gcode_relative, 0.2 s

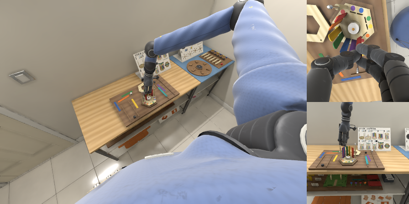R 696 -173 193, 4 15 -99, -100 9 -3, 0, tips 0 -6 175, 15 5 177, -15 7 178. Base. Head -20 55. Camera 125 -32 883, 53 -19 -82, -34 -94 0

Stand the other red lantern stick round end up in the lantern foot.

G91 G1 X-1.1 Y4.1 Z-8.2 A0.4 B-0.5 C5.4 S0.0
